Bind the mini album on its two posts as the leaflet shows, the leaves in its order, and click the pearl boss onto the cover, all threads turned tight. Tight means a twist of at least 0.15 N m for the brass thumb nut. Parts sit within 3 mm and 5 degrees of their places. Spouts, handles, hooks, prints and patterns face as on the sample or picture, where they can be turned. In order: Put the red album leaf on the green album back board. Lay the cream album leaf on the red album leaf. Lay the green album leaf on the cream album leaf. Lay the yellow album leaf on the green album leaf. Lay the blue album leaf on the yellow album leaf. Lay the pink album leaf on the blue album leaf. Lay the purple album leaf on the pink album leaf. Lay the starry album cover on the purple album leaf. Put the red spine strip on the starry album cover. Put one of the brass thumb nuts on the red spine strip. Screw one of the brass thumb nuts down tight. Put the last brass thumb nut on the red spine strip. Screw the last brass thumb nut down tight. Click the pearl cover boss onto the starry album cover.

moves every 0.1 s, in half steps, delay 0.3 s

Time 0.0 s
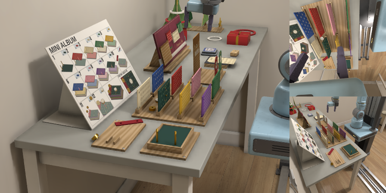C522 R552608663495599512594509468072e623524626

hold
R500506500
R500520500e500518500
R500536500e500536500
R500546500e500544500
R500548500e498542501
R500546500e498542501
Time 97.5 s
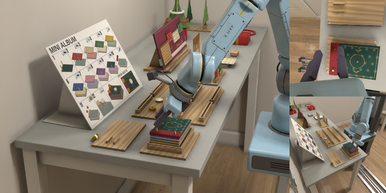C522 R504650574439579508504493600036e588553591

R482510498519456500500
R481512500519452500500
R484512498519448500500
R485512503522446500500
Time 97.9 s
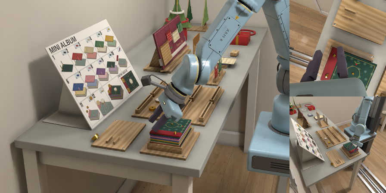C522 R499652573438579499474480594036e584554592

R487512506522446500500
R489514509523444499500
R491514515524442501500
R493520530529442500500
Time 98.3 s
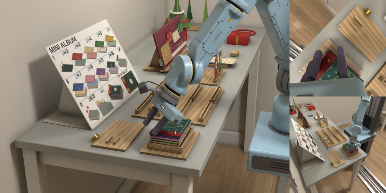C522 R495655573442580486436466569036e579555594

R494524549532440501500
R497530569537438502500
R499500506500500500500 B500500500
R499498513494520499500
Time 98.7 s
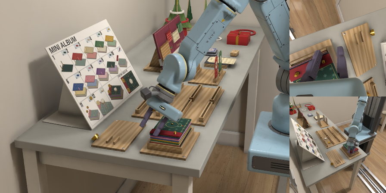C522 R494655570449582474416459535036e576556597

hold
hold
R500504507
hold
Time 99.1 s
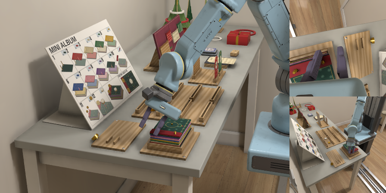C522 R494655569451582470414459531036e576556599

hold
R499494503
R497482499
R497462499503496501500
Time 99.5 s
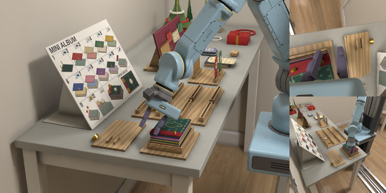C522 R494655569451582470414459529035e576556598

R498450504503490498500
R503462531508466490500
R511484562515438483500
R512498590520424480500
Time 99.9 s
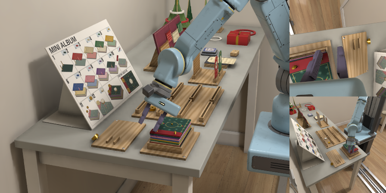C522 R493649569452582470413458526036e580554596

R516504599521422482500
R516512603522424486500
R517518605524426489500
R516522603525428494500
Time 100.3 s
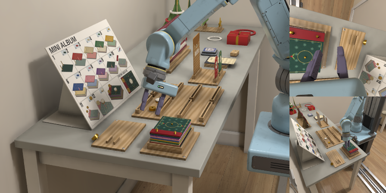C522 R496645584477591465407469480036e574554606

R514526607525428498500
R512528604523428502500
R509528603523426507500e485506524
R507532593523428509500
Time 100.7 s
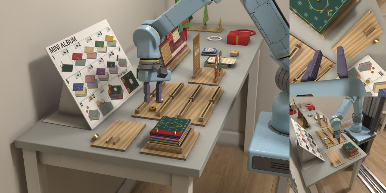C522 R500649607501597477431484430036e568557614

R506534579521432510500
R503530560515448509500
R500520538510466508500
R501510516505484504500
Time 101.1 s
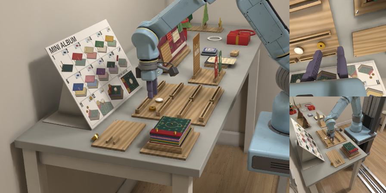C522 R502656628504600496479497402036e565558619

R500504504
hold
R500500500500500500500
hold
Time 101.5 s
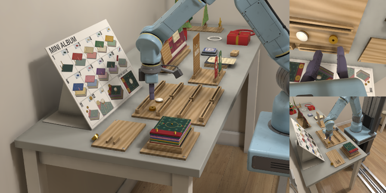C522 R502659635500600502501502400036e565558621

R499502498
R501514497
R501528497498500501500
R502540499
R500546500498502501500
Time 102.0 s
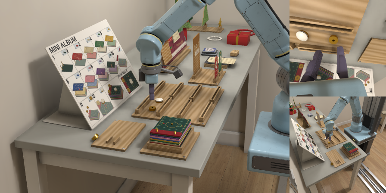C522 R502660635500600503501503400036e564558621

R500540500
R501526502
R500512500
R500504500
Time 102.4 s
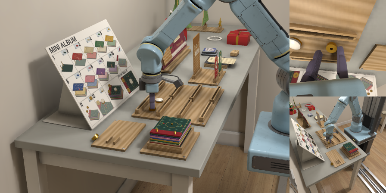C522 R503670635499600501500501400036e560561622

hold
hold
R500500500500500500484
hold
hold
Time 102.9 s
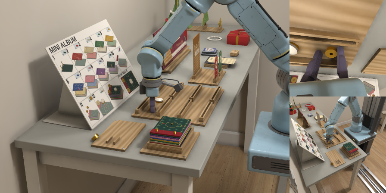C522 R503671635499600501500501400036e559562622

hold
hold
R500500500500500500493
R500498500500500500504
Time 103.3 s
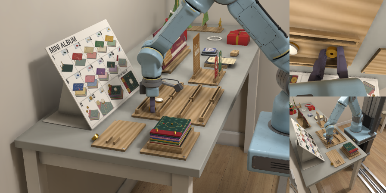C522 R503671635499600501500501400024e559562622

R500486500
R499470498500496500500
R502462489499476498500
R505460475499452498500
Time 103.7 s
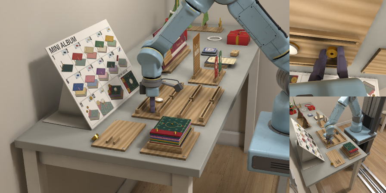C522 R503671635500600501500501400024e560562622

R510462463500432500500
R512466452500416500500
R514474444500412500500
R513476439500410500500
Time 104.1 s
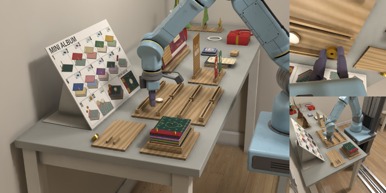C522 R503663631500600501526501403024e565557623

R514478436500410500500
R515478434499410498500
R515480431499408498500e512492490
R515482431499408498500
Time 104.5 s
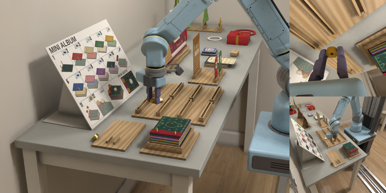C522 R506657619499600501581501441024e570554623

R516484433499410498500
R515484434499412498500
R515486431499410498500
R515490431499408498500
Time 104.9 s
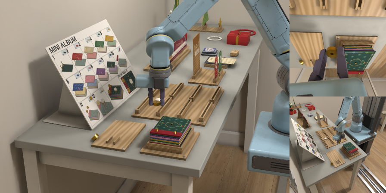C522 R510652602500600501599500515024e572553621

R515492434497408499500
R514492436497410499500
R515494438500410500500
R513498439500408500500
